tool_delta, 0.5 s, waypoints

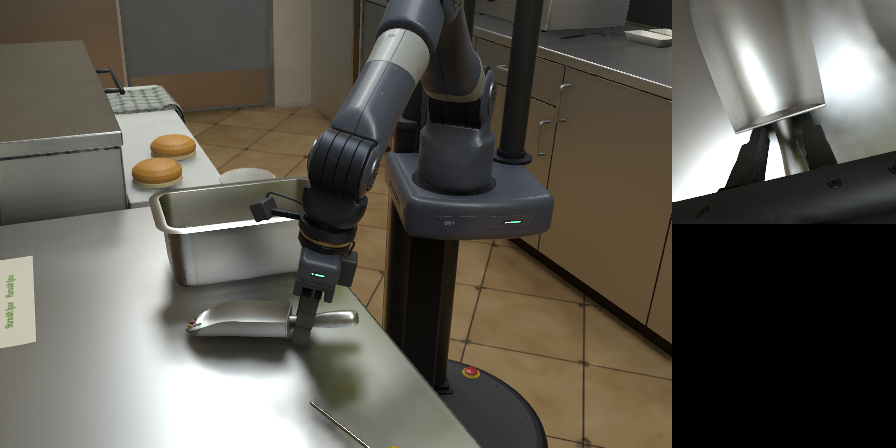R -35 502 774, -21 98 -1, 4 2 100, 33. Camera 517, 1 42 91, 100 -2 0

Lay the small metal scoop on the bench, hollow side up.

R506500421500500500500
